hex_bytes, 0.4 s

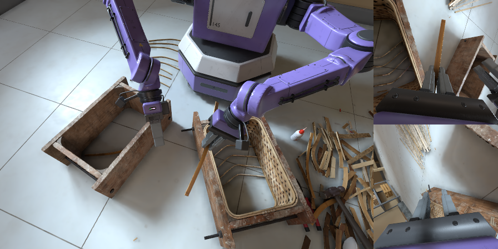R -74 508 249, 16 72 -67, -18 69 70, 30. L 80 527 245, -45 88 -17, -89 -41 21, 13. Camera 792, 2 86 52, 100 -2 0

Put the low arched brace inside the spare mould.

70077183589377E7EAADD8279D289C5D06B4A13FFF
